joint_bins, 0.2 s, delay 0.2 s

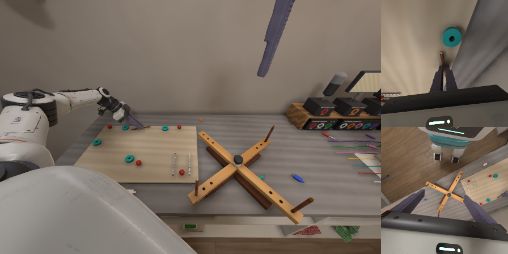R joints 149 1 -110 62 150 -105 58, 372 7 474, 0 0 -100, 0 100 0, 128. L joints 74 78 -99 45 138 -65 -86, 448 644 28, 39 -31 -87, 62 79 0, 8. Torso joints 350. Base. Head 36 40. Camera 139 49 528, 62 44 -64, 58 -81 0

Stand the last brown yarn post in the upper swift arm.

128 128 128 128 128 128 128 255 136 143 133 164 110 141 127 1 128 128 128 128 128 128
